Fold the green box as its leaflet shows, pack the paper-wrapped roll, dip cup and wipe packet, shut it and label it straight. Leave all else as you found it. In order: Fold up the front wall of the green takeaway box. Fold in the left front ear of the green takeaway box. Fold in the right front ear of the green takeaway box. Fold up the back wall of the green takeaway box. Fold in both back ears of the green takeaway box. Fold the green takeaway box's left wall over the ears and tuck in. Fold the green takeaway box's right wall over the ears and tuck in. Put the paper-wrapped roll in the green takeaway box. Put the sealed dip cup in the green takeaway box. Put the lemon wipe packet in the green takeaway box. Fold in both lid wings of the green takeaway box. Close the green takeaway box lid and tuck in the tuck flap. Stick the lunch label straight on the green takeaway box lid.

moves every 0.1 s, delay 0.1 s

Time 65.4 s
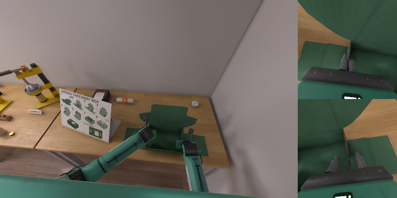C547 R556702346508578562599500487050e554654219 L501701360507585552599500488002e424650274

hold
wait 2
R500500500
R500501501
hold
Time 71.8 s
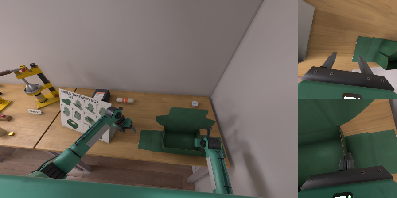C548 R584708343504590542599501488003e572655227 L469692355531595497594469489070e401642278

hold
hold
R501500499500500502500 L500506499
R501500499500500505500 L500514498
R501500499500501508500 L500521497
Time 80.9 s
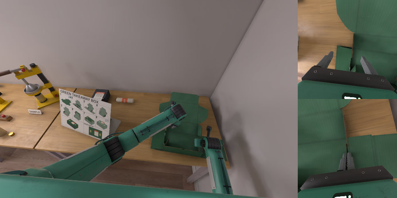C548 R584708343505591542599501487002e571655227 L529683362480595523594526477090e459633303

L496512493508506515500
L497516495508506515500
L497517496508506515500
L494519498507505512500
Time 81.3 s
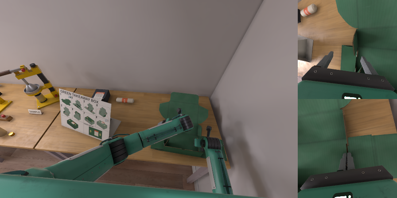C548 R584708343505591542599501488002e571655227 L528688359461585536583549474090e464633302

L491520499505504509500
L487520500503502506500e502500499
L485517501501501503500
L484511502
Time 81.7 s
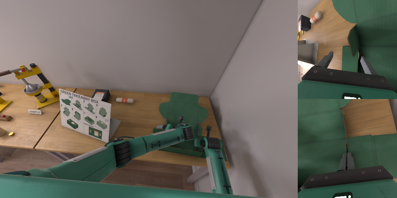C548 R584708343505591542599501487002e571655227 L524697359451575545573564474090e467633300

L484506501
L485497502
L487490502
L489483502
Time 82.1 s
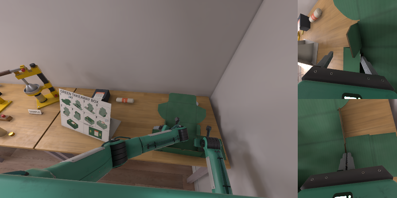C548 R584708343505591542599500487003e571655227 L519700360451574545572564474091e463634300

L491477501
L489473501
L485473502
L480477502499499498500
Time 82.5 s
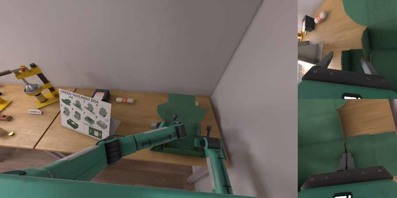C548 R584708343505591542599500487002e571655227 L514691361451574545572564474090e455634303

L475482503499498495500e470499507
L473488504498498494500
L477492504497498493500
L491490501495496490500
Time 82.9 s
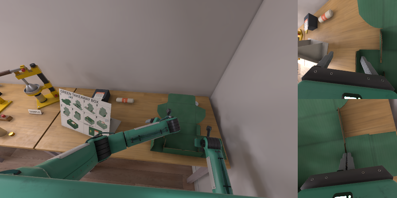C548 R584708343505591542599500487002e572655227 L505683362455578543576559474090e443634305

L507486500493495488500
L520488501492494486500
L528494503493494485500
L533501505493495484500
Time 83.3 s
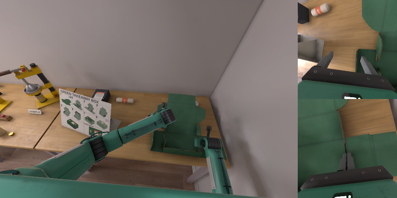C548 R584708343505591542599500487002e572655227 L507679363467589532587542475090e441635305

L536507506493495484500
L537509507494495484500
L536509507495495484500
L532507505495496485500
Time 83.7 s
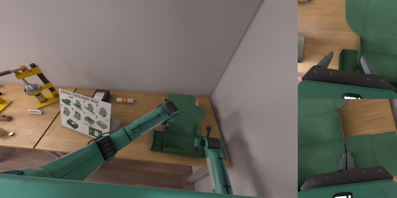C548 R584708343505591542599500487002e572655227 L522681366487597520596518479090e452634304

L525505504496497488500
L512502502
L502500500500500498500
L499499499
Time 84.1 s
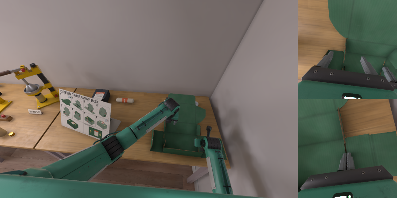C548 R584708342505591542599500487002e571655227 L533684368502599514599500483090e458633303

hold
L499499499499500500460
L498501501496499501460
L497502504493499501460
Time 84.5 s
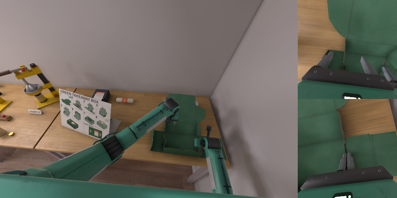C548 R584708343505591542599501488002e572655227 L533684368503599513598500483088e458633303

L496504507488498501479
L494506509484498502500
L495507508483498503500
L495508506486498502500
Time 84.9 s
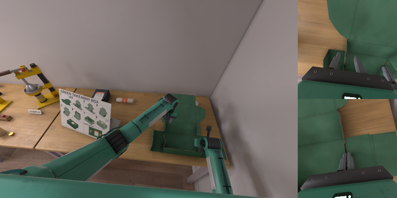C548 R584708343505591542599501487002e572655227 L532686372500600496599500485045e465627309

L496511501491498501500
L497515497496499501500
L498514496499500500500
L498510497
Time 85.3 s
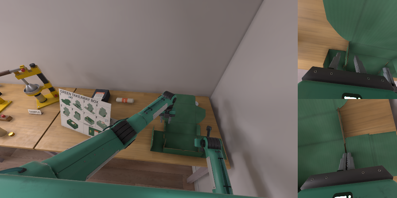C548 R584708342505591541599501488002e571655226 L530692373497598481599500488045e473618313

L498505497
L499501498
hold
hold
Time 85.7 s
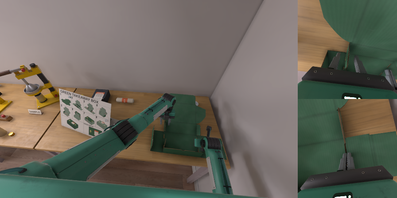C548 R584708342505591542599501488002e571655227 L530695372498598481599500488045e473618313

hold
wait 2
L498498498
hold
hold
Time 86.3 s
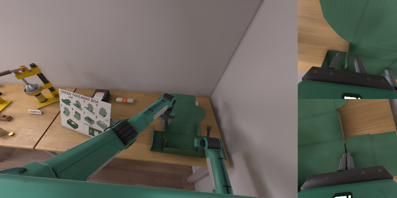C548 R584708342505591542599501487002e571655227 L530695372498598481599500487045e473618313

hold
R499499499500500499540 L499499499500500500460
R499499499500500499540 L499498499500500500460
R499499499500500499540 L499498499500500500460
R499499499500500500523 L499499499500500500480
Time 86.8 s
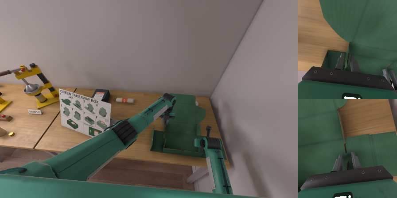C548 R584708342505591541599500488038e571655227 L530695372497598481599500487009e473618313

hold
hold
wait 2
L499499498
L499499498501500499500
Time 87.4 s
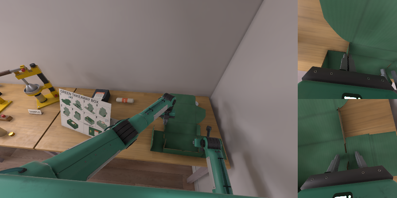C548 R584708342505591541599500487050e571655227 L530695373497598481599500488002e474618313

L498498497504500499500
L497497494509500499500
R499499499 L496497492514500498500e471528484
L497497490516500498500e469527482
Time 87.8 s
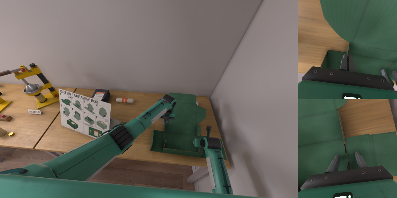C548 R584708342505591541599500487050e571655227 L530694371499600490599500488002e469624310

L497497489517500498500
L498498489518500498500
L498498489518500498500
L497499489517500498500
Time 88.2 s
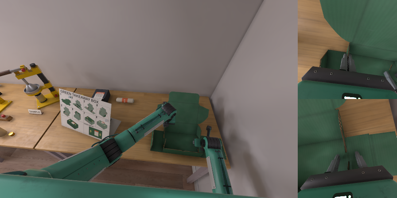C548 R584708343505591541599500488050e572655227 L530693367502599517599500488002e456635301

R499497498503500499500 L497499489517500498500
R499494497507500499500 L498500489518500498500
R499490495511500499500 L498501489518500498500
R500487493514500498500 L498501489518500498500
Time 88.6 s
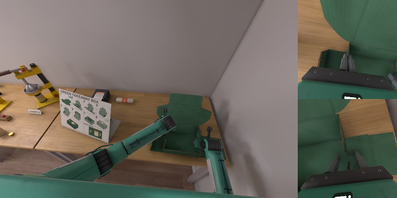C548 R584706342506588547599500487050e571655224 L529693362505591542599500488002e447642292

R500488494513500498500 L498502489518501498500
R500491496509500499500 L498503489518501498500
L498504490518500498500
L498505491518500498500
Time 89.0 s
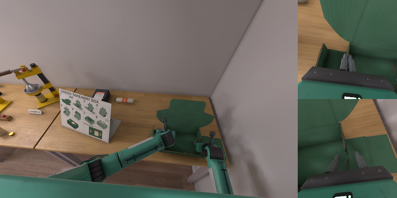C547 R585702340508580560599500487050e570653215 L528694358508576564599500487002e440647284

R499499499501500500500 L498504492516500498500e491505488
L499502493512500499500
L499501496508500499500
hold
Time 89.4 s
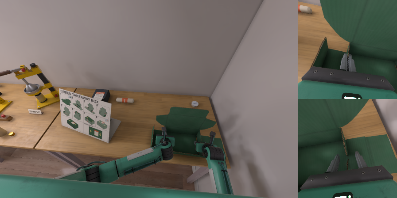C548 R585702340508579560599500487050e570653214 L528696355510561578599500488002e437649278

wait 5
R499499499
hold
hold
R498498499502500499460
R498496499503500499460
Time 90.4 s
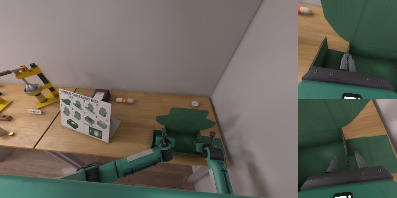C548 R585702340508579560599500487050e570653214 L528696355510560579599499488002e437650278

R499497498502500500460
R500498499501500500475
L499500499
hold
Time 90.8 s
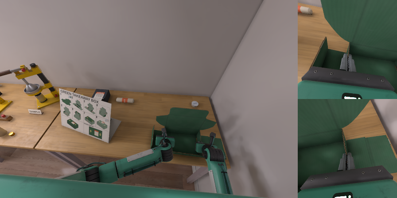C547 R584701340508578563599500487003e569653213 L528696355510560579599499488002e437650278

hold
hold
R500501500499500500506
R500504501495500500500
R500509501490500500500
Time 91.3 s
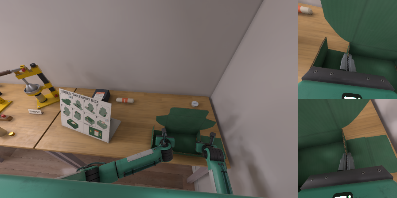C547 R584701340508578562599501487003e570653214 L528696355510560579599499488002e437650278

R501513501487501501506
R501513502487501501500
R500513501489500501500
R500512501490500501500
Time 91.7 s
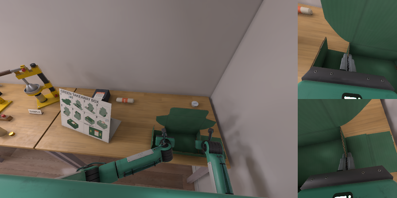C547 R585705342506587548599501487004e571654222 L528696355510560580599500488003e437650278

hold
hold
R500505499499501499500
hold
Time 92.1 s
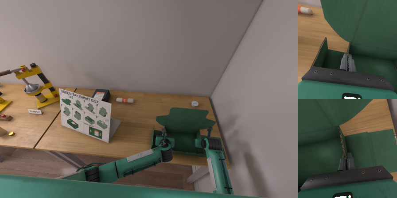C547 R585707342505590542599501487003e572655226 L528696355510560580599500488002e437650278

hold
R500505502500500499500
R500506506500499499500
R501506508
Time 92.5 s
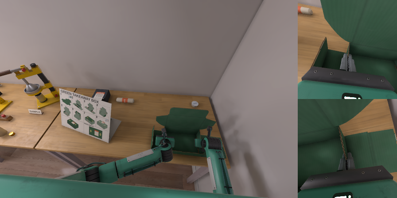C547 R585707343505591542599501488003e572655227 L528696355510560580599500488002e437650278

R501507508
R501506506501500499506
hold
hold
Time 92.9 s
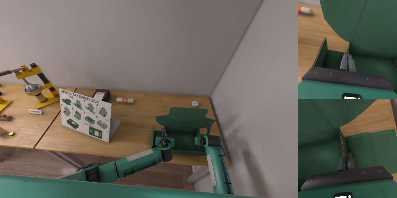C547 R585708345503591541599501489003e573655230 L528696355510560580599500488002e437650278

R501505500
hold
hold
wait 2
R500504499502501499511
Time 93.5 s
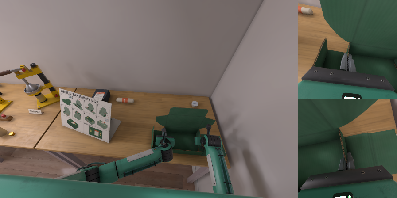C547 R585708345504591541599501489003e573655230 L528696355510560580599500488002e437650278

hold
R500504498
hold
hold
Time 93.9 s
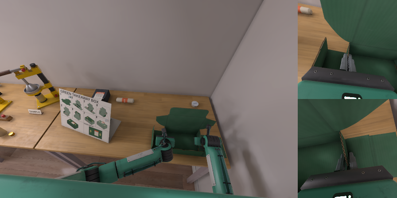C548 R585708345505591541599500488014e573655230 L528696355510560579599500488002e437650277

hold
R499502499
R499503500501499500500
R499503502501498500500
R499503503501498500500
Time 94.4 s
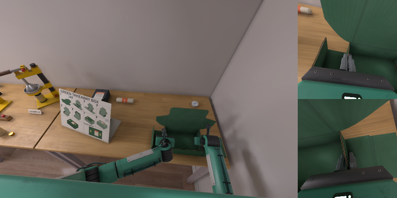C548 R585709346505591541599500489014e573655230 L528696355510560579599500488002e437650278

R500503504501498500500
hold
R500504501
hold
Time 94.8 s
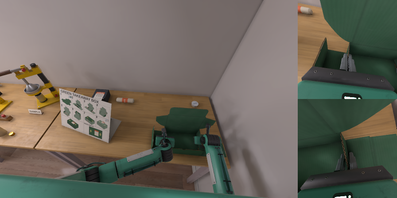C547 R585709347504591542600500491014e574655232 L528696355510560579599500488002e437650278

R499503500
R499503500500500500486
hold
hold
hold
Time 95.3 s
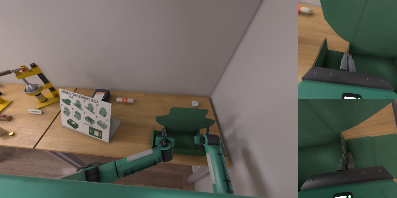C547 R585709347503591541600500491003e574655232 L528696355510560579599500488002e437650278

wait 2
L500500500500500500540
L500500500500500500540
L500499500500500500540
L500499499501500500524
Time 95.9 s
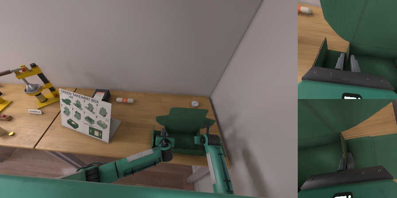C547 R585709347503591541600501491003e574655232 L528696355510560579599500488031e437650278

hold
hold
L499499500
hold
L500500499497500500500
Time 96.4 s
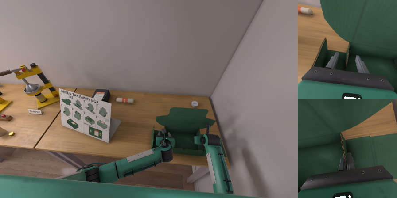C547 R585709347503591541600501491003e574655232 L528696355510559580599500488055e437650278

L500501496492500501500
L500502495487499501500
L499503494484499502500
L500503493483499502500
